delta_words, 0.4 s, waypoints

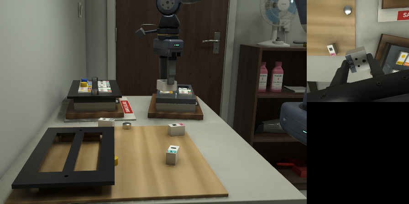R 45 156 956, 0 100 -1, -41 1 91, 44. Base. Camera 308, 1 23 97, 100 -2 0

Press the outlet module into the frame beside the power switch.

R right 35 down 2 away 108 ccw 27 close 10 B500500500
